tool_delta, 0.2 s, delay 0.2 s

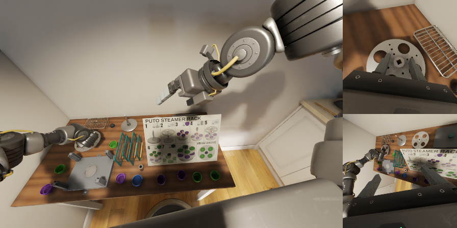R 16 235 273, -56 77 29, 80 42 42, 110. L -584 691 410, -62 67 41, 55 0 83, 50. Base. Camera 1536, 0 73 68, 100 0 0

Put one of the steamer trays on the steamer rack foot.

R500500500 L499500500500500500470
